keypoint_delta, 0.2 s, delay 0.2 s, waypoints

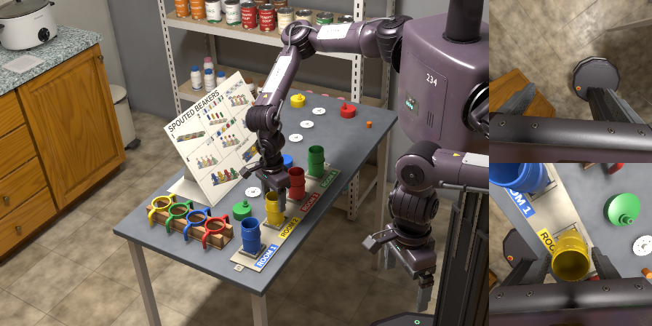R 2 1089 1332, 0 100 0, -56 0 83, 66. L 251 884 799, 0 100 0, -30 0 95, 110. Base. Camera 1183, -5 58 82, 100 8 0

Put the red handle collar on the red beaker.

R500481500499501501498500500 L500500501 B500500500
